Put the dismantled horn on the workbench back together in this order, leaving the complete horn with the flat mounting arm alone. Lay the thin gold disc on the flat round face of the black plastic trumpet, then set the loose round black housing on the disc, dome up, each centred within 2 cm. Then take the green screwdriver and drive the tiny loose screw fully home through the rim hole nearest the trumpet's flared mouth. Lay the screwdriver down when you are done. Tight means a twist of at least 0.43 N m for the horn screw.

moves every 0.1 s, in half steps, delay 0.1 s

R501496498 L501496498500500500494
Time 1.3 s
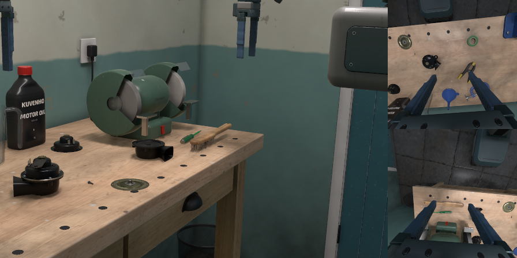C513 R540533637500600500456499410080e551470614 L409533505500600500456500410080e431470493

R504496495502504501500 L512496507502502501500
R508496493503508502500 L527496520502506504483
R513496492505514506500 L548496536505510506500
R518496493507522508500 L567494550508512509489
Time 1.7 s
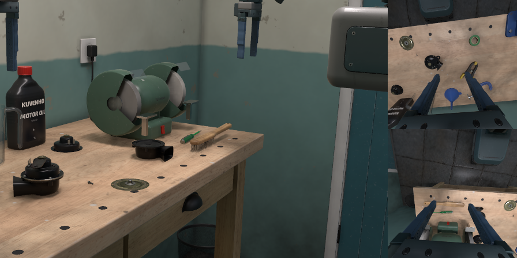C513 R541533636498600501452500412080e552470613 L413533509498600502453500412063e435470495

R520494490510524507500 L576494559509514512500
R521494488510526507500 L578494560507516510488
R521494488508526509500 L578494560508516509500
R520494490508526509500 L576492562510516510490
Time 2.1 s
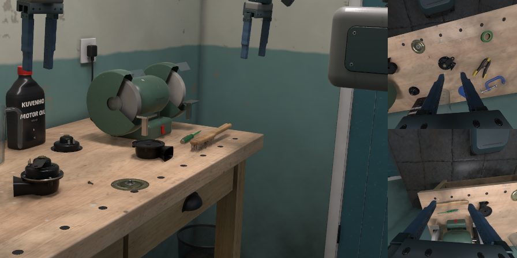C513 R545533634493599509434502425080e560470605 L432533524490599509442502419040e458470503

R520492490510526507500 L576492562509516512500
R520492490510526507500 L578492560507516510500
R521492488508526509500 L578492560508516509500
R521490488510526510500 L578490560510516510500
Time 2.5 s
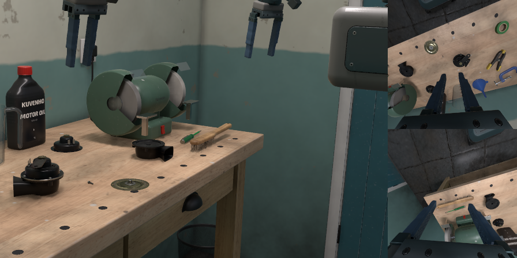C513 R550532633489598517420502440080e566470598 L448531538484597516432501426030e477470510

R521490488511524508500 L578490560510516510500
R521490488510524507500 L578488560510516510497
R517492490508522506500 L566490552508514509500
R513492492506516505500 L551492538505510506500
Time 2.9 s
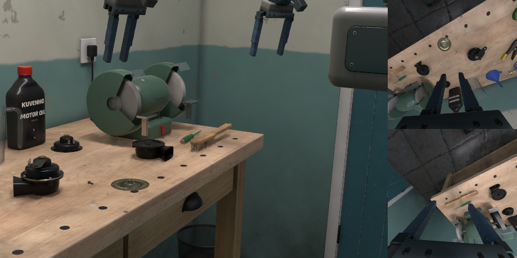C513 R554530631488596526410501455080e571470591 L464530551479595525424500435030e493470516

R509494494503510502500 L531494523505506504500
L512496507
hold
hold
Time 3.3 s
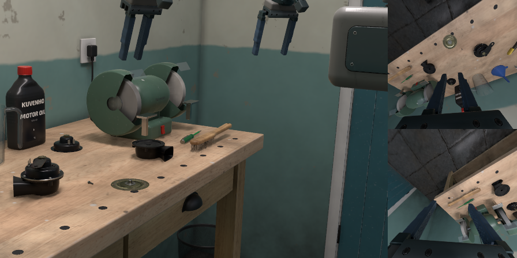C513 R555530631488595528409501460080e572470589 L468529555478594527422500437027e497470518

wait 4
R501498496 L501500498
R501506496e501510498 L501506498e499510502
R501516498e502520501 L502516497e500520500
R501526498e502530501 L501526496e500530500
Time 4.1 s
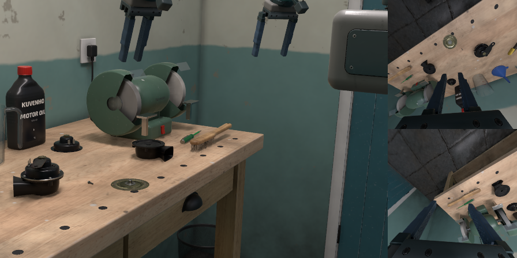C513 R555532630488595528409501459080e572472589 L468531555478594527422500437027e497472518

R501534498e502536501 L500536497e499536502
R500542497e500542503 L501544498e496542505
R500550497e499544504 L501550498e495544506
R502554497e498544506 L501554498e494544508
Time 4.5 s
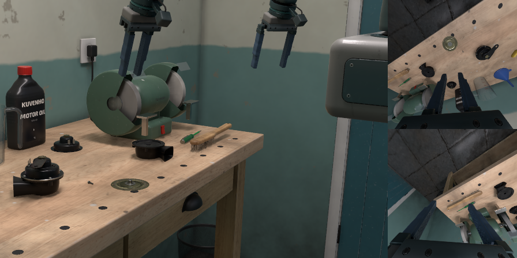C513 R554541630488595527409500459080e571481590 L468541555479594526422500437027e497481518

R502550497e500542503 L501552496e498542503
R502550497503500502500e502542501 L501552496e499542502
R501550496e500542500 L502550497e499542502
R500552497e499542502 L501552498e498542503
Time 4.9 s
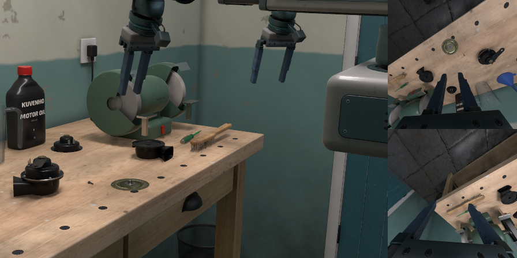C513 R555551630488596527409500459080e572491590 L468551554479594526422500437027e497491518

R501552498e499542502 L501552498e498542503
R501552498e499542502 L501552498e499542502
R501552498e500542500 L502552497e499542502
R500550497e500542500 L501552496e499542502
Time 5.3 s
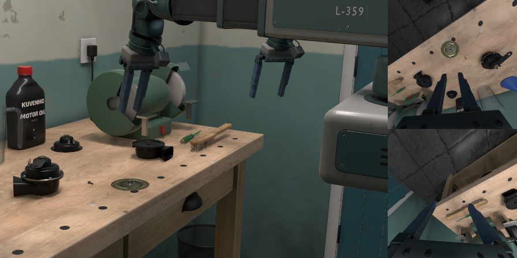C513 R555562631488596527409500459080e571501590 L468561555479594526422500437027e497501519

R501550496e500542500 L500550497e499542502
R502550497e500542500 L501550498e499542502
R501550498e499542502 L501552498e499542502
R501552498e499542502 L501552498e498542503
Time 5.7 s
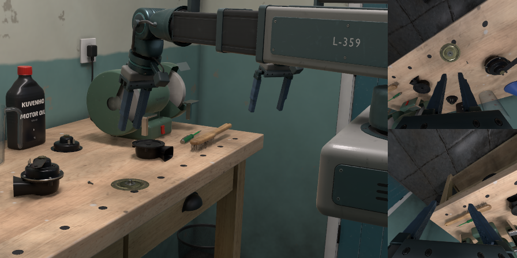C513 R555570630488596527409500459080e572509590 L468569555479594526422500437027e497509518

R500552497e499542502 L501552498e499542502
R501550498e500542500 L502550497e500542500
R502550497e500542500 L501550496e500542500
R502550497e500542500 L500552497e499542502
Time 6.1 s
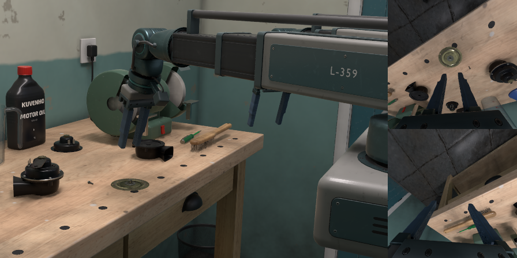C513 R555582630488596527409500459080e572521590 L468581554479594526422500437027e497521518

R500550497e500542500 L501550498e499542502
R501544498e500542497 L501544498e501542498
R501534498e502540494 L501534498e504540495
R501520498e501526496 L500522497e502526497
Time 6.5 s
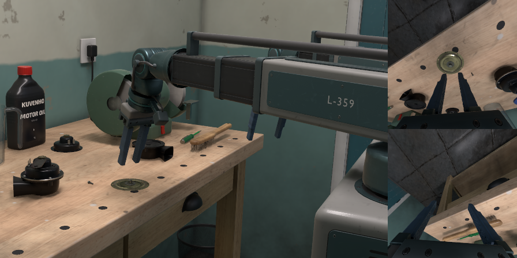C513 R555591630488595528409500459080e572531589 L468590555478594527422500437027e497531518

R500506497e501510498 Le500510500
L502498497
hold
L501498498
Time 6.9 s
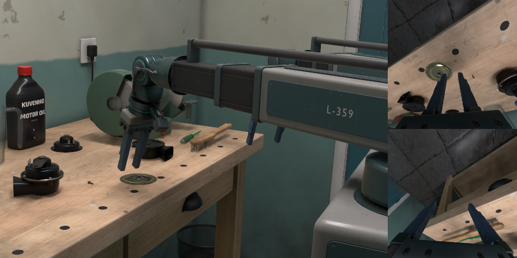C513 R555592630488595528409500459080e572532589 L468591554478594527422500437027e497532518

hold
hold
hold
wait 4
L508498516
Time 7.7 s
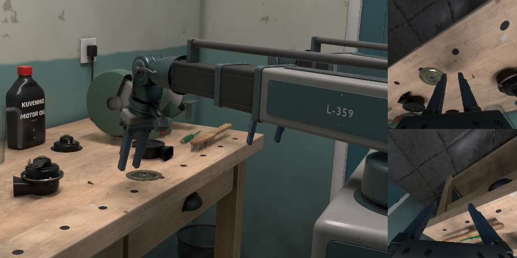C513 R555592630488595528409500459080e572532589 L468591555478594527422500437027e497532518

L515498536
L524498558
L529498571
L527496565
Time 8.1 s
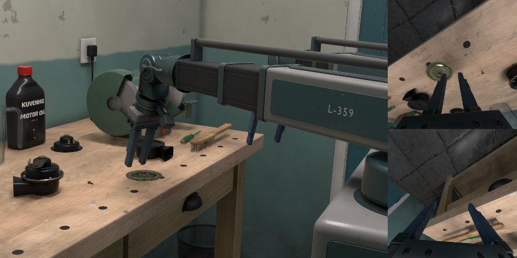C513 R555592630488595528409500459080e572532589 L473591567478594527422500437027e500532529

L519496544
L510496520
hold
hold
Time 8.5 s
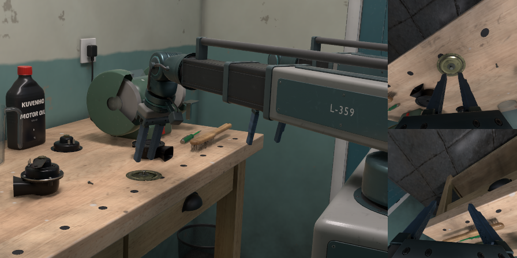C513 R554592630488595528409500459080e572532589 L475591573478594527422500437027e502532535

hold
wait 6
L502496501
L502496504
hold
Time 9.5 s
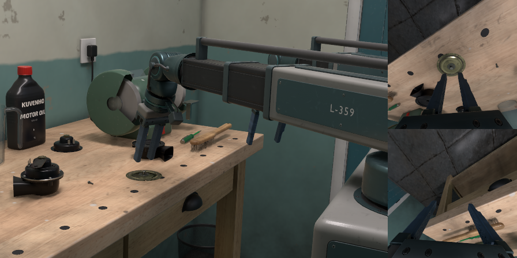C513 R555592630488595528409500459080e572532589 L475591574478594527422500437027e502532535

hold
hold
R501502498 L500502497
R501514498e500518500 L500514497e502518501
R501530498e500532500 L501528498e503532500
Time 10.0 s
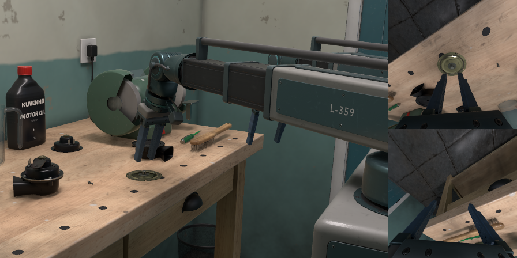C513 R555593630488595528409500459080e572534589 L475592574478594527422500437027e502534535

R502536497e501540498 L501536498e503540500
R502530497e501534498 L501530498e503534500
R500514497e500518500 L500514497e503518500
hold
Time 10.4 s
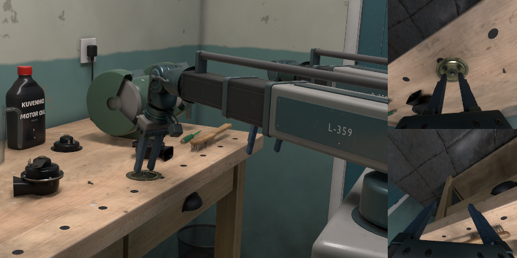C513 R555600630488595528409500459080e572541589 L475599574478594527422500437027e502541535

hold
hold
hold
L501496498502500501492
hold
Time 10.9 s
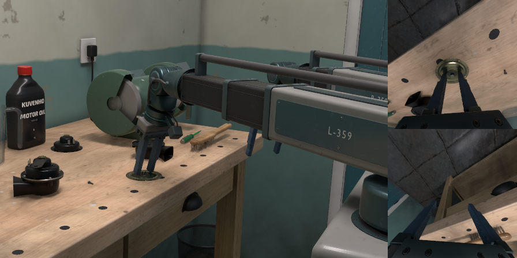C513 R555600630488595528409500459080e572540589 L475599574478594527422500437027e502540535

hold
hold
hold
L501498496500500500492
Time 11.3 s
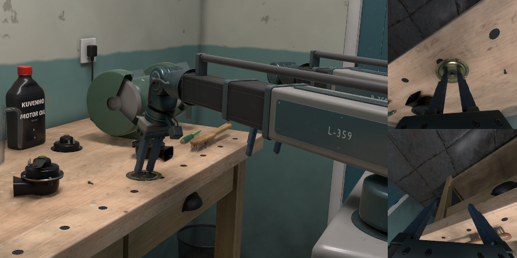C513 R555600630488595528409500459080e572540589 L475599574478593528422500437019e502540535

hold
L501496498500500500495
hold
hold
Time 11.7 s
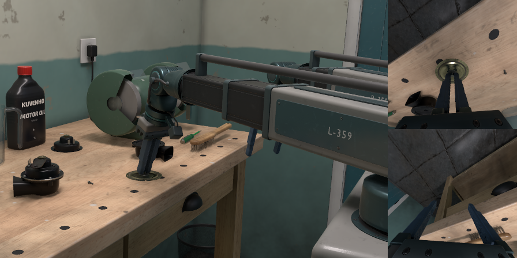C513 R555600630488595528409500459080e572540589 L475599574478594527422500437008e502540535

hold
L500496497500500500497
L500496497500500500497
L502496497500500500497
L502496497
R501494498 L501494498
R501482498e500486500 L500484497e499486502
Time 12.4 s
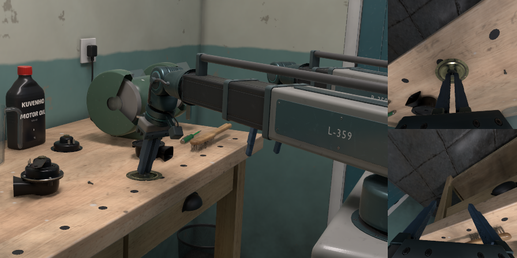C513 R555600630488595528409500459080e572540589 L475599574478594527422500437008e502540535

R502466497e501470498 L500466497e500470500
R502450497e502460497 L501450498e502460497
R501442498e502456494 L501442498e505456496
R500440497e502456494 L502442497e505456494
